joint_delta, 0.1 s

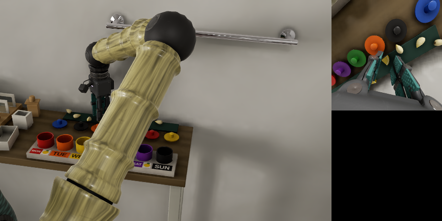R joints 130 19 41 90 -47 -63 94, 810 -77 45, 1 0 -100, 76 65 1, 31. Torso joints 418. Camera -300 -463 714, 87 11 -49, 16 -99 5

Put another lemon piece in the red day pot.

R498500497503498506500500
